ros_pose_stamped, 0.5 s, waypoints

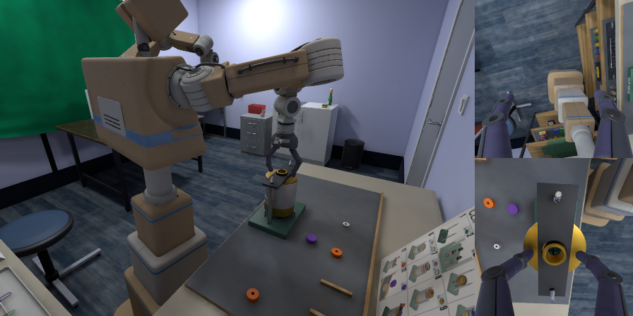R 300 -366 215, 0 0 -100, -21 98 0, 69, tips 0 -41 146, 0 44 147. L 411 148 353, 0 0 -100, 0 -100 0, 126, tips 0 75 146, 0 -74 147. Base. Camera -373 -790 590, 66 64 -38, 69 -72 0
right_pose: {position: {x: 0.2996, y: -0.3662, z: 0.2149}, orientation: {x: -0.104, y: 0.995, z: -0.001, w: 0.001}}
right_gripper: {position: 0.0688}
right_thumb: {thumb_x: 0.0000, thumb_y: -0.0415, thumb_z: 0.1459}
right_index: {index_x: 0.0000, index_y: 0.0440, index_z: 0.1469}
left_pose: {position: {x: 0.4108, y: 0.1482, z: 0.3529}, orientation: {x: -1.000, y: 0.000, z: 0.001, w: 0.001}}
left_gripper: {position: 0.1261}
left_thumb: {thumb_x: 0.0000, thumb_y: 0.0746, thumb_z: 0.1460}
left_index: {index_x: 0.0000, index_y: -0.0741, index_z: 0.1465}
base: {forward: 0.0000, left: 0.0000, turn_left: 0.000}

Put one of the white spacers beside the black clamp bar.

right_pose: {position: {x: 0.2995, y: -0.3655, z: 0.2264}, orientation: {x: -0.098, y: 0.995, z: -0.002, w: 0.001}}
right_gripper: {position: 0.0664}
right_thumb: {thumb_x: 0.0000, thumb_y: -0.0420, thumb_z: 0.1459}
right_index: {index_x: 0.0000, index_y: 0.0418, index_z: 0.1469}
left_pose: {position: {x: 0.4108, y: 0.1482, z: 0.3530}, orientation: {x: -1.000, y: 0.000, z: 0.000, w: 0.000}}
base: {forward: -0.0006, left: -0.0006, turn_left: 0.000}
